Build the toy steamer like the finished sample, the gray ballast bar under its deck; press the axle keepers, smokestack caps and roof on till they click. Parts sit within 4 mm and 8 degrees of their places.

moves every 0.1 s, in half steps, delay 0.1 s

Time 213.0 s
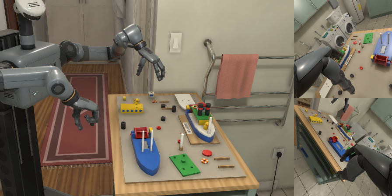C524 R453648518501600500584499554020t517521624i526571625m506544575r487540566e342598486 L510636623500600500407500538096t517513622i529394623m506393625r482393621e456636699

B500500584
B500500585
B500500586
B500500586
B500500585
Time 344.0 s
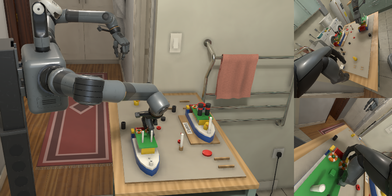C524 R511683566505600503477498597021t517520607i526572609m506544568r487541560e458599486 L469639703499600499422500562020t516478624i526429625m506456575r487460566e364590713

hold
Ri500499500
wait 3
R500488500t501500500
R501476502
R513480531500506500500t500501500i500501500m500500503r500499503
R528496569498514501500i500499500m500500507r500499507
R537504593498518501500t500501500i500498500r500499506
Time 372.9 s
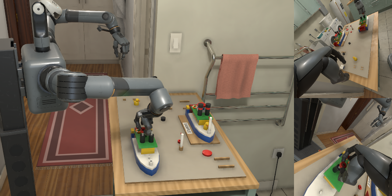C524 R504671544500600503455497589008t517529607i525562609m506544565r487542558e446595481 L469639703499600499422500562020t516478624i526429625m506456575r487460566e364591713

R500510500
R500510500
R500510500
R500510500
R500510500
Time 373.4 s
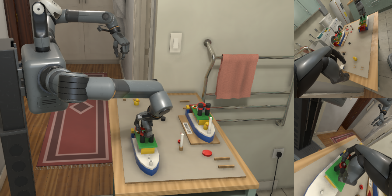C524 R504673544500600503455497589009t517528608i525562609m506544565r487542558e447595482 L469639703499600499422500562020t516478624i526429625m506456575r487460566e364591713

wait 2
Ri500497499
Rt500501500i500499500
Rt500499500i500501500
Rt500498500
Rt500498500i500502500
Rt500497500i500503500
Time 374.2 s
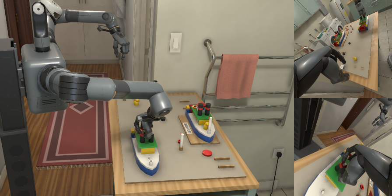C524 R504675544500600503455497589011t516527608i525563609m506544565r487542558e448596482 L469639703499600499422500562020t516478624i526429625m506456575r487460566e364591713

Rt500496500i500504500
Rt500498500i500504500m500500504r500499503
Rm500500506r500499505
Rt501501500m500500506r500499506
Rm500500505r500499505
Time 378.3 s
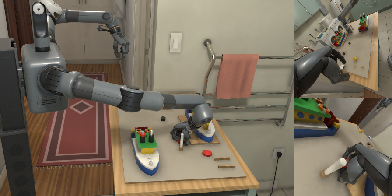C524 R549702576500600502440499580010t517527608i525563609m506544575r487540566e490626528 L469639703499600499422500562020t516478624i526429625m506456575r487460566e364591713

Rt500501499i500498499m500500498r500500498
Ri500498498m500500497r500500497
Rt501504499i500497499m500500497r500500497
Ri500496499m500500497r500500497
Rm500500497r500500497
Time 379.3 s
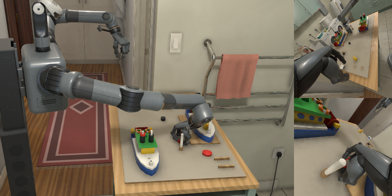C524 R549702576500600502440499580008t517528607i525562609m506544568r487540559e490625528 L469639703499600499422500562020t516478624i526429625m506456575r487460566e364591713

R496422496e494456470
R488410490e489446461 Le502498499
R478410482500502500500e482446451
R466418472500506500500
R454430462501510502500
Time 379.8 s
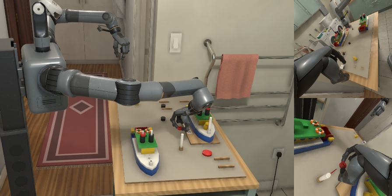C524 R546680574501600502440499580009t517529607i525562609m506545565r487542558e487613518 L469639703499600499422500562020t516478624i526429625m506456575r487460566e364590713

R442452451501510502500
R433472442501510502500
R429484437499510503500
R430488439498510501500
R430490441501510502500
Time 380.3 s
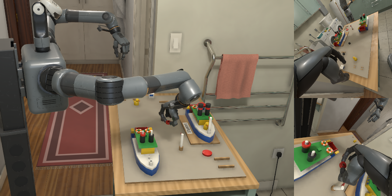C524 R530668560501600501448499586009t517529607i525562609m506545565r487542558e472603496 L469639703499600499422500562020t516478624i526429625m506456575r487460566e364591713

R432490444501508502500
R446496453499506503500
R462500468501506502500
R481502485
R496502496
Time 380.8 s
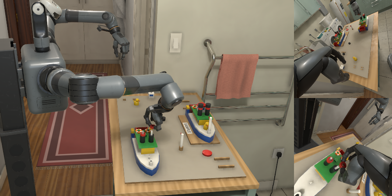C524 R513667547501600501455499589009t517529607i525562609m506545565r487542558e454597484 L469639703499600499422500562020t516478624i526429625m506456575r487460566e364591713

hold
hold
hold
R502504499503500501500
R504508498506500499500
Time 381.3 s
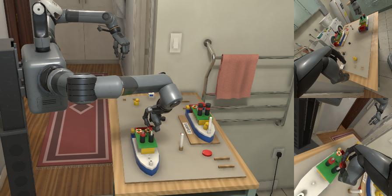C524 R513667546500600501455499589009t517529607i525562609m506545565r487542558e453597484 L469639703499600499422500562020t516478624i526429625m506456575r487460566e364591713

R504510500506500499500
R504510498504500500500
R500510500
R500510500502500499500
R500510500
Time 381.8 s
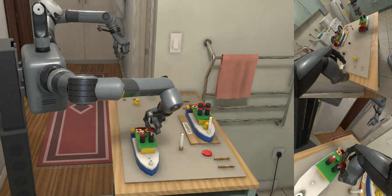C524 R514669546500600506455495589009t517529607i525562609m506545565r487542558e454598484 L469639703499600499422500562020t516478624i526429625m506456575r487460566e364591713

R500510500
R500510500
R500510500
R500510500t501502500i500495498r500501500
R500510500
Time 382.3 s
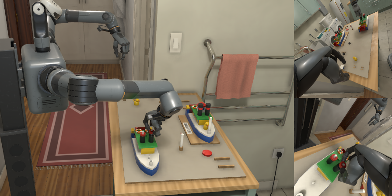C524 R514672546501600506455495589009t517529607i525562609m506545565r487542558e454598484 L469639703499600499422500562020t516478624i526429625m506456575r487460566e364591713

R500510500
R500510500
hold
R500500500
hold
hold
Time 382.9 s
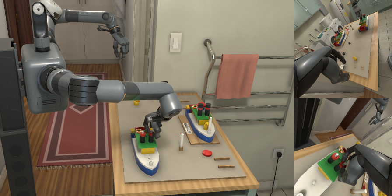C524 R514674546501600506455495589009t517528608i525562609m506545565r487543558e455599484 L469639703499600499422500562020t516478624i526429625m506456575r487460566e364591713

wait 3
Ri500496498
Rt500501500i500498499
Rt500499500i500501500
hold
Rt500498500i500502500
Rt500497500i500502500
Rt500495501i500504500
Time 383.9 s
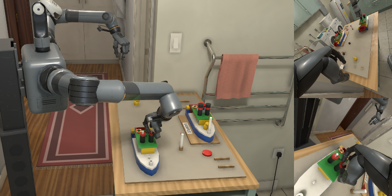C524 R514674546501600506455495589012t517526608i525564609m506545565r487543558e455599484 L469639703499600499422500562020t516478624i526429625m506456575r487460566e364591713

Rt500497500i500505500m500499502r500499502
Rt500500499m500499505r500499505
Rm500499507r500499505
Rt500501500m500500506r500499505
Rm500500504r500499504
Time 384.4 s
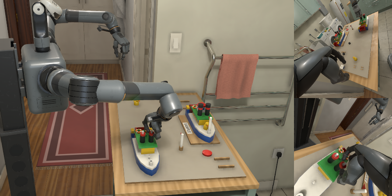C524 R514674546501600506455495589016t517524607i526569609m506544571r487541563e455599484 L469639703499600499422500562020t516478624i526429625m506456575r487460566e364591713

hold
Rm500500501
Rm500500501
R500488500
R501472502
R505482529
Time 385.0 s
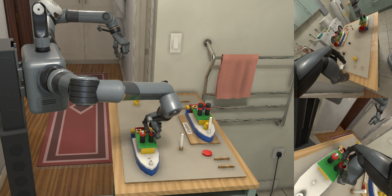C524 R514673546501600506455495589016t517524608i526569609m506544575r487540566e455599484 L469639703499600499422500562020t516478624i526429625m506456575r487460566e364591713

R514508569498502501500t500499500i500501500
R520526595t500497500i500503500
R522530603
R520528604499502498500
R519528602499504498500e560524553
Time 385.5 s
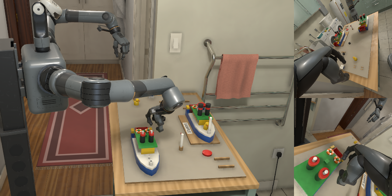C524 R518675565500600505456495590020t517522608i526571609m506544575r487540566e465603490 L469639703499600499422500562020t516478624i526429625m506456575r487460566e364591713

R519528602499502498500
R521528601499502498500
R521530601
R521530601499502498500
R521528601497504499500e544520585
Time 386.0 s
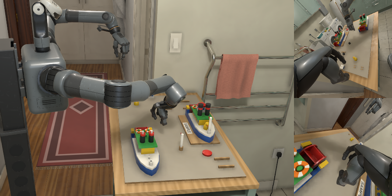C524 R524683593500600504458496591020t517521608i526572609m506544575r487540566e481611507 L469639703499600500422500562020t516478624i526429625m506456575r487460566e364591713

R521528601
R521528601499502498500
R520530599499502498500
R517528583499502498500
R513526558
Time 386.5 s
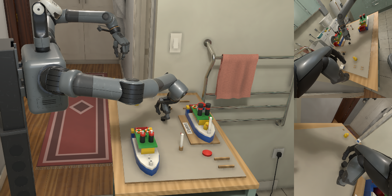C524 R530691621499600502460498592020t517521608i526572609m506544575r487540566e491619532 L469639703499600500422500562020t516478624i526429625m506456575r487460566e364591713

R507516532
R503506510
hold
hold
R500514500499502498500e500500500
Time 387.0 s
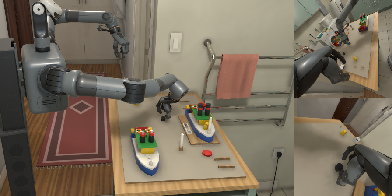C524 R532695629500600502460498592020t517521608i526572609m506544575r487540566e492623541 L469639703499600499422500562020t516478624i526429625m506456575r487460566e364591713

R498528501e498506501
R497530499e498512501
R499524498502500499500e499510503
R499516498
hold
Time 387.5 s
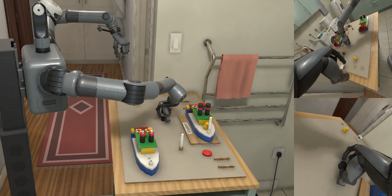C524 R531701629500600501461499592020t517521608i526572609m506544575r487540566e492625541 L469639703499600499422500562020t516478624i526429625m506456575r487460566e364591713

R500500500
Rt500503500i500497500
Rt500505500i499495500
Ri499495500
Ri499495500
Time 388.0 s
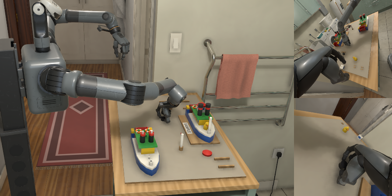C524 R532702629501600502461499592017t517523608i526569609m506544575r487540566e492625541 L469639703499600499422500562020t516478624i526429625m506456575r487460566e364591713

Ri499495500
Rt500502500i499495500
Rt500498499i500499499
Rt501501499i500498498m500500499r500500499
Rt501504499i500497498m500500497r500500497
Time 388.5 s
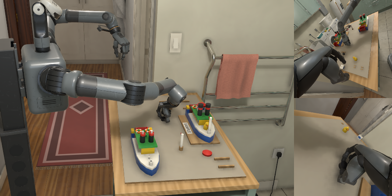C524 R532701629501600502461499592011t517526608i525563610m506544575r487540566e492625541 L469639703499600499422500562020t516478624i526429625m506456575r487460566e364591713

hold
Rt500504499i500496499m500500497r500500497
Rt500504499i500495499m500500497r500500497
Rm500500497r500500497
R500498500m500500497r500500497
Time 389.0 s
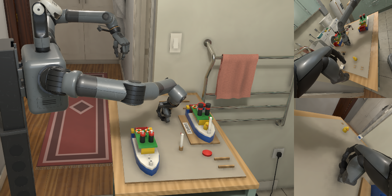C524 R532702629501600502461499592010t517527607i525563609m506544571r487540562e492625541 L469639703499600499422500562020t516478624i526429625m506456575r487460566e364591713

R500486500m500500497r500500497
R499472494
R488466463500502500500i500495498m500500497r500501498
R479464430500504500500
R473460410500506500500e483458403
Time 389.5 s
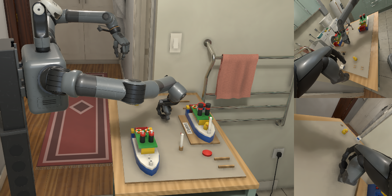C524 R531697626501600502462499592010t517527608i525563609m506544566r487541558e492622536 L469639703499600499422500562020t516478624i526429625m506456575r487460566e364591713

R471460405501506502500m500501498r500501499e472454402
R470460408501506502500e465460408
R471460410e460464415
R471460410498504501500e450462418
R472460407501506502500e443462421
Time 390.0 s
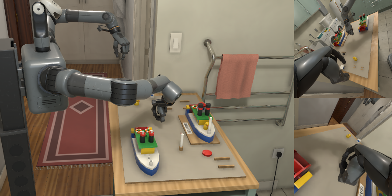C524 R523687603502600502467498594010t517527608i525563609m506545563r487542557e483611510 L469639703499600499422500562020t516478624i526429625m506456575r487460566e364590713

R472458407501506502500
R472458407498506501500
R472460407498506501500
R473458409501504502500
R473458409501504502500
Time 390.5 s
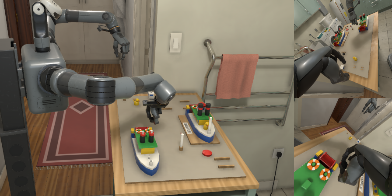C524 R514674575503600502472499596010t517527608i525563609m506545563r487542557e465601491 L469639703499600499422500562020t516478624i526429625m506456575r487460566e364590713

R473460406501506502500
R473464406499506503500
R473472410498504501500
R479494430
R486514453501502502500
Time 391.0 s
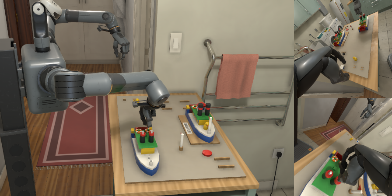C524 R506664550503600503477498597010t517527608i525563609m506545563r487542557e443594481 L469639703499600499422500562020t516478624i526429625m506456575r487460566e364590713

R496514478r500501500
R501504493498502501500t501501499i500497498m500500501r500500501
Ri500497499m500499503r500499502
Rm500499504r500499503
R500500500r500499503
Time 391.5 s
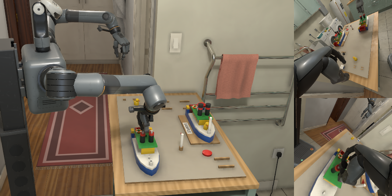C524 R504666544502600502479498598010t517527608i525563609m506544565r487542558e438592480 L469639703499600499422500562020t516478624i526429625m506456575r487460566e364590713

R500506500499498498500
R500510500
R500510500501500497500
R498510501
R498510501499500498500
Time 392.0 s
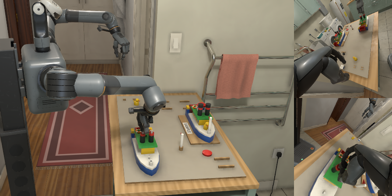C524 R504668544503600502478499598010t517527607i525563610m506544567r487541561e439593480 L469639703499600499422500562020t516478624i526429625m506456575r487460566e364590713

R500510500
R500510500
R500510500
hold
hold
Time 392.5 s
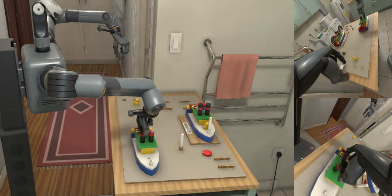C524 R504671544504600502478499598010t517527607i525563610m506544567r487541561e439593480 L469639703499600499422500562020t516478624i526429625m506456575r487460566e364590713

hold
Ri500498499m500500501
Rt501500500i500499500m500499500
Rt500499500i500501500m500500499
Rt500498500i500502500m500500499
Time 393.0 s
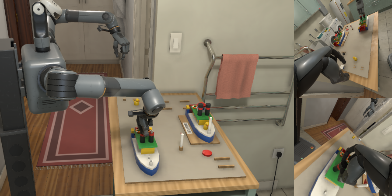C524 R504671544504600502478499598010t518527608i525564609m506544568r487541561e439593480 L469639703499600499422500562020t516478624i526429625m506456575r487460566e364590713

Rt499497500i500502500
Rt500497500i500503500
Rt500496500i501505500m500500503r500500502
Rt500498500m500500505r500499504
Rm500500506r500499505
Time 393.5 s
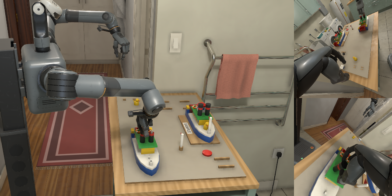C524 R504671544504600502478499598017t517523608i526568610m506543568r487541561e439593480 L469639703499600499422500562020t516478624i526429625m506456575r487460566e364591713

Rt500501500
Ri500500499m500500503r500500502
hold
hold
hold
R500492500
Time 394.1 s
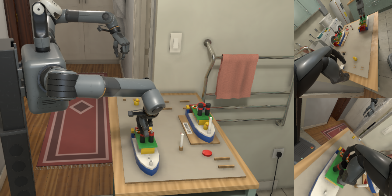C524 R504671544504600502478499598018t517523608i526570609m506543575r487540566e439593480 L469639703499600499422500562020t516478624i526429625m506456575r487460566e364590713

R500476500500500504500
R499468507498500505500
R496474520498500505500
R493486526
R492500529
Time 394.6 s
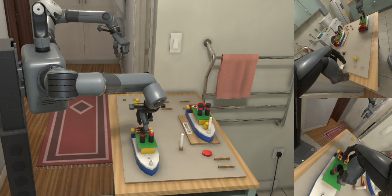C524 R503665547501600501478499598018t517523608i526570609m506543575r487540566e440593480 L469639703499600499422500562020t516478624i526429625m506456575r487460566e364590713

R494506523
hold
hold
hold
R499502498
